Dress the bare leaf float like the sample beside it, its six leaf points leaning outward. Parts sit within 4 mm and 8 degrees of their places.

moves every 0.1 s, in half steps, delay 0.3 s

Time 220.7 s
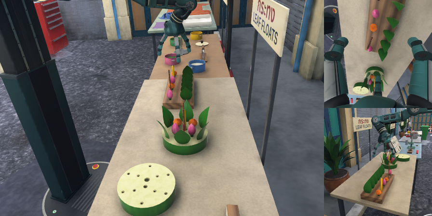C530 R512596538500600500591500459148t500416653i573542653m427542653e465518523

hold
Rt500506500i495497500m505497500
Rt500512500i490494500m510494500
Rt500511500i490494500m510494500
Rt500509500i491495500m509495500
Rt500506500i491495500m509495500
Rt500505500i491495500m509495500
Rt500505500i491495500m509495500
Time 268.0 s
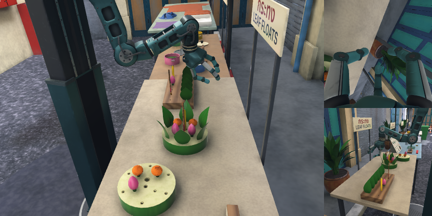C530 R548610499565576497574437477053t500465652i531518653m470518653e462573485

R450518615510512525500
R445518614508510527500
R440520609507506531500
R435522603508504535500
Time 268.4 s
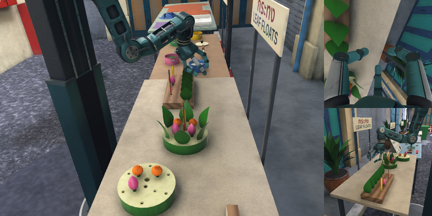C530 R539613525553585497578450464053t500465652i531518653m470518653e464572491

R429526598506502540500
R426528593505500542500
R428534580503500542500
R433538563502500538500
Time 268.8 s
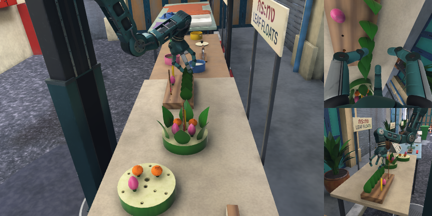C530 R525618548532595499586471458053t500465652i531518653m470518653e469570500

R454538540502500528500
R477534520503500516500
R493520505503500506500
hold
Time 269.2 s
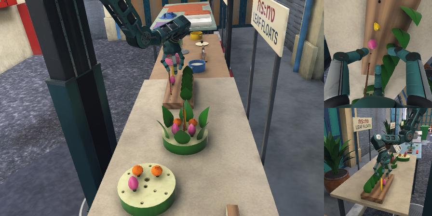C530 R508627564502600499591497458053t500465652i531518653m470518653e475564511

hold
R500500500
R500504500t500501501i498499500m502499500
R500526502t500504500i495497500m505497500
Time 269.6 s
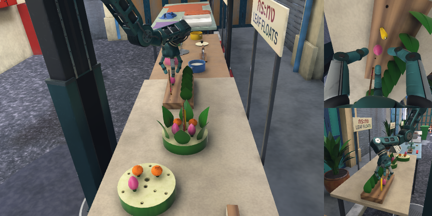C530 R507629565500600500591500458053t500465652i531518653m470518653e475564512

R500550502t500505500
R500554502t500506500i495497500m505497500
R500544500t500505500i495497500m505497500
R500524500t500505500i495497500m505497500
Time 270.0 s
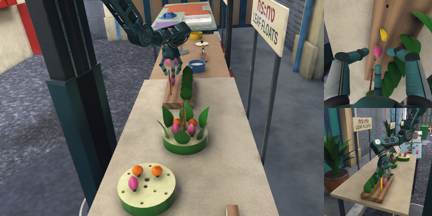C530 R506635565500600500591500458046t500468652i527516653m473516653e476563513

R500508500t500505500i495497500m505497500
Rt500505500i495497500m505497500
Rt500505500i495497500m505497500
Rt500505500i495497500m505497500
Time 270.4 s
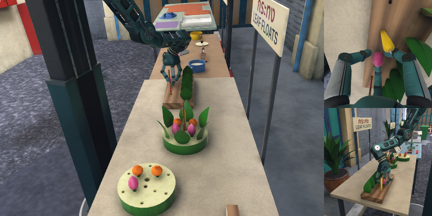C530 R507641565500600500591500458035t500474652i522513653m478513653e477562514

Rt500502499i497498498m503498498
R500498498t500504497i494496496m507496496
R500484498
R500466500t500504498m506497497
R500454500i495497498m505497498
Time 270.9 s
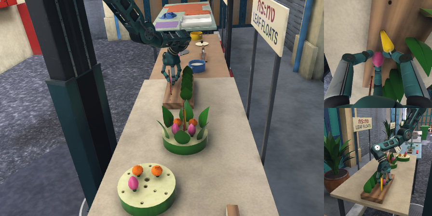C530 R506640565500600500591500458027t500478653i519511653m481511653e477562514

R504448499502498498500
R522438497509494493500
R543430493516490487500
R570434479523486476500
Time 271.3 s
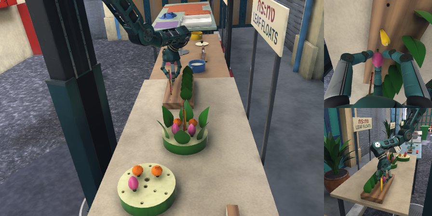C530 R507634565500600500591500458025t500478652i518510652m482510652e476563513

R591444461525482468500
R598462440522480462500
R595480424514482461500
R587498409504484463500
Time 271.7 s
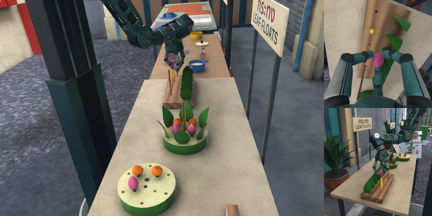C530 R518619563513598514594493465025t500478652i518510652m482510652e476566506

R577510401495484466500
R566518394489484469500
R557522390486486474500
R550524385484484476500
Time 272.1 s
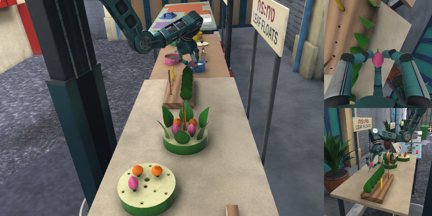C530 R536615549533591526593474475025t500478652i518510652m482510652e476567499

R546522379480480479500
R539518376481474483500
R533512377481470485500
R529506376479466485500
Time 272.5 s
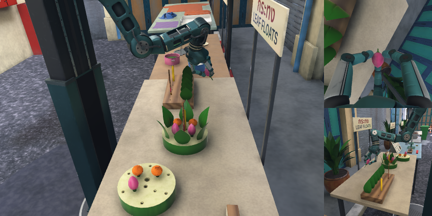C530 R551620522549584523587452491025t500478652i518510652m482510652e475569490

R522500373480462487500
R512492371481460493500
R502488370481460495500
R490486372482460499500
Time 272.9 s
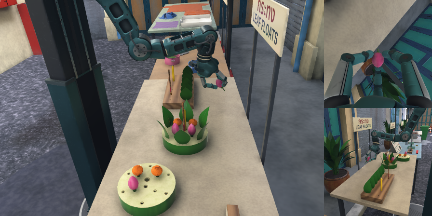C530 R558622499552582524581444514025t500478652i518510652m482510652e476569485

R480484376484462501500
R468484377485464504500i496497499m504496498
R459484381483468507500
R449486385483472511500
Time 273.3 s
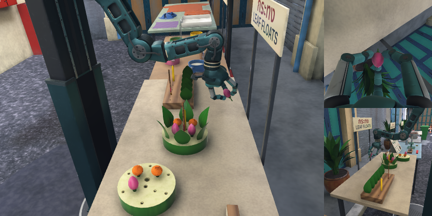C530 R559620472548583528570444544025t500478652i518510652m482510652e479568476

R442488388483474511500i496496498m504496498
R434492391484476513500i496496498m504496498
R429494396486478512500i496496498m504496498
R423498401486480514500i496496498m504496498
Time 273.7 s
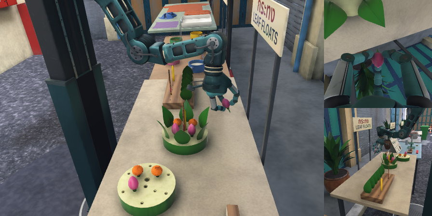C530 R550617446537588529559453565025t500478652i518510652m482510652e480566467

R418502404486480514500i496496498m504496498
R413506409486482514500i496496498m504496498
R409510411486482512500i496496498m504496498
R407514414486480512500i496496498m504496498
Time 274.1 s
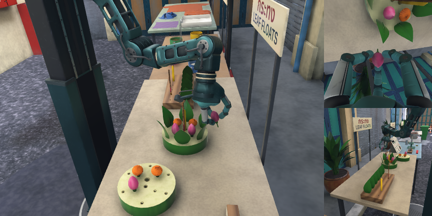C530 R535616423524594525551466579025t500478652i518510652m482510652e477565460

R406516418483478511500i496496498m504496498
R404520420483474511500i496496498m504496498
R403522422483472509500i496496498m504496498
R405524426483472509500i496496498m504496498
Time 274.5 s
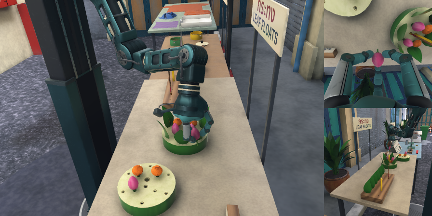C530 R516618403513597518542478588025t500478652i518510652m482510652e471566455

R412524433481472507500i496496498m504496498
R433524450485478506500i496496498m504496498
R456522466488484504500i496496498m504496498
R481514483492492501500i496496498m504496498
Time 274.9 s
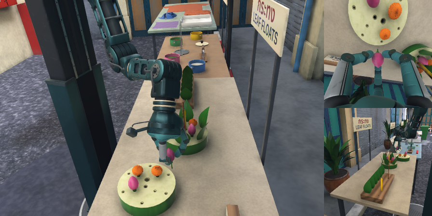C530 R495622386503600509524491597025t500478652i518510652m482510652e463568454

R495506497i496496498m504496498
Ri496496498m504496498
Ri496496498m504496498
R500500500t500504499i496496498m504496498
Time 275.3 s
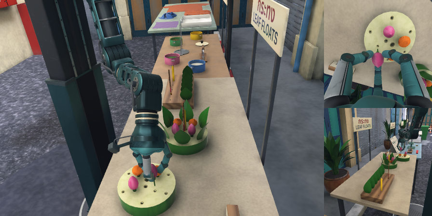C530 R485627377500600500512500599025t500478652i518510652m482510652e458569454

R500510500503500504500i496496498m504496498
R500518500503500506500i496496498m504496498
R502520500i496496498m504496498
R502520500i496496498m504496498
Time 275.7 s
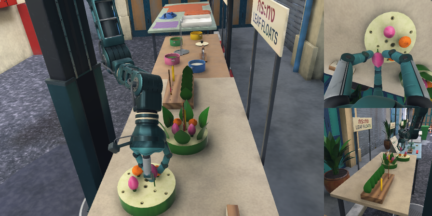C530 R485627377500600500512500599025t500479652i518510652m482510652e458569454

R500520500i496496498m504496498
R500518500i496496498m504496498
R500510500500500500500i496496498m504496498
R500504500i496496498m503496498
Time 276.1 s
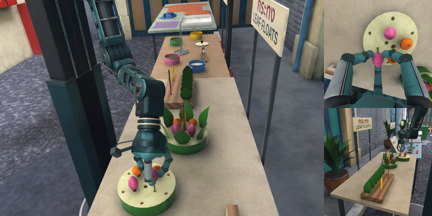C530 R485631377497600501512499599025t500479652i518510652m482510652e459568453

Ri496496498m503496498
Ri496496498m503496498
R500500500i496496498m503496498
R500508500i496496498m503496499
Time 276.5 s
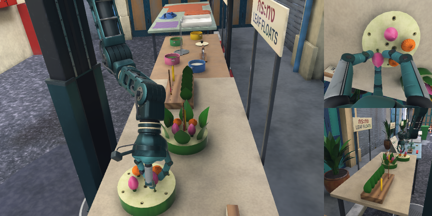C530 R485634377497600501512499599025t500479652i518510652m482510652e460568453

R500520500i496496498m503496499
R500524500i496496498m503496499
R500520500t500503499i497496498m503496498
R500512502i498497498m502497498
Ri498497498m502497498
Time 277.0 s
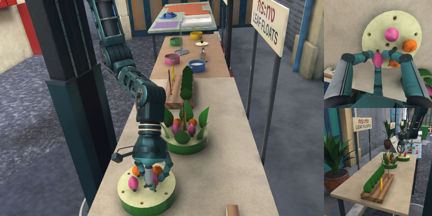C530 R485636377497600501512499599025t500479652i518510652m482510652e460568453

Ri498497499m502497499
Ri498497499m502497499
R500500500t500502499i498497499m502497499
Rt500501500i499499500m501499500
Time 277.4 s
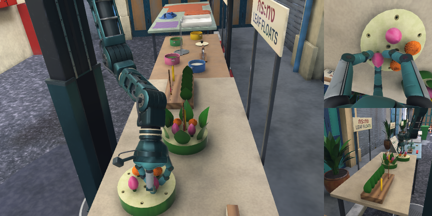C530 R485638377497600501512499599025t500479652i518510652m482510652e460568452

Rt500499500i500500499m499500500
Rt500499500i501501500
Rt500498500i502501500m498501500
Rt500497500i502501500m498501500
Rt500495500i504502500m496502500
Ri504502500m496502500
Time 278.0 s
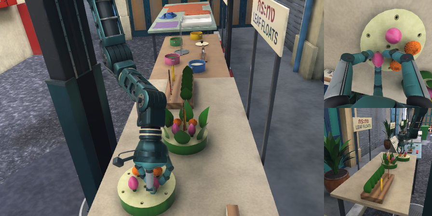C530 R485638377497600501512499599028t500477652i519511652m481511652e460568452

hold
Ri502501500m498501500
R500498500
R500482500
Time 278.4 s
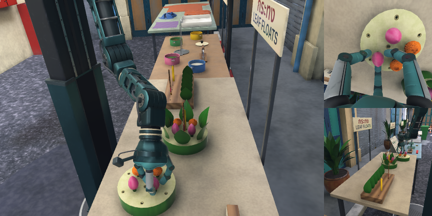C530 R485638377497600501512499599038t500472652i523514652m477514652e460568452

R500462500
R502448500
R504442501
R518448513503496504500
R537458529503492506500
